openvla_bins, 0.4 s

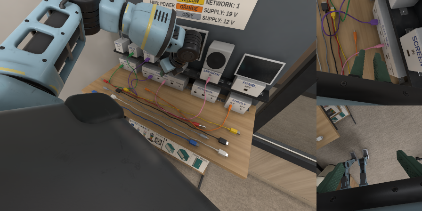R 416 167 127, 0 64 77, 71 54 -45, 110. L 30 -153 597, -33 16 93, 82 -44 36, 19. Base. Head 44 50. Camera 511, 0 -64 -77

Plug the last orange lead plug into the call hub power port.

128 128 128 128 128 128 255 78 139 177 128 97 91 45 128 128 128 128 128
